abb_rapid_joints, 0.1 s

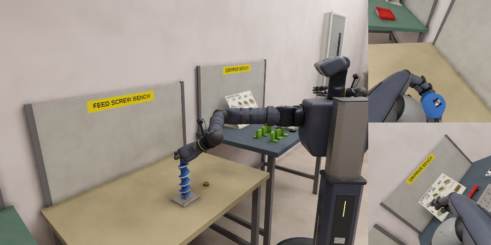R joints 39 25 -3 136 -114 70 -88, 438 -66 474, -1 100 -6, 100 1 5, 96, tips 15 -12 123, 21 106 124, 4 106 125, -13 107 122, -28 104 102. L joints 83 81 100 98 -34 -101 -26, -118 746 256, 72 38 -58, 56 -81 17, 35, tips 15 -20 124, 24 -72 126, 6 -67 125, -10 -43 56, -22 -42 51. Torso joints 658. Camera -1236 564 731, 95 14 -27, 13 -99 -4
T_ROB_R: MoveAbsJ [38.9,24.8,-3.3,136.3,-113.5,70.1,-88.5], vmax, fine, tool0;
T_ROB_R: g_MoveTo 96.0;
T_ROB_R: Set_thumb [14.9,-12.0,123.1];
T_ROB_R: Set_index [21.1,105.6,124.2];
T_ROB_R: Set_middle [3.9,106.3,125.3];
T_ROB_R: Set_ring [-12.6,106.7,121.6];
T_ROB_R: Set_little [-28.2,104.3,102.2];
T_ROB_L: MoveAbsJ [83.2,80.7,99.8,98.0,-34.2,-101.1,-26.2], vmax, fine, tool0;
T_ROB_L: g_MoveTo 34.7;
T_ROB_L: Set_thumb [15.1,-19.9,124.2];
T_ROB_L: Set_index [23.7,-71.7,125.9];
T_ROB_L: Set_middle [6.1,-67.4,124.9];
T_ROB_L: Set_ring [-10.0,-43.3,55.7];
T_ROB_L: Set_little [-22.0,-42.4,50.8];
Set_torso [657.9];

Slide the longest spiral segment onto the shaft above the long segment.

T_ROB_L: MoveAbsJ [83.5,80.7,100.3,98.1,-34.4,-100.5,-27.0], vmax, fine, tool0;
T_ROB_L: g_MoveTo 20.2;
T_ROB_L: Set_thumb [15.8,-31.1,122.1];
T_ROB_L: Set_index [22.7,-63.7,124.5];
T_ROB_L: Set_middle [6.0,-62.7,123.7];
T_ROB_L: Set_ring [-10.1,-43.5,55.5];
T_ROB_L: Set_little [-21.7,-42.4,50.7];
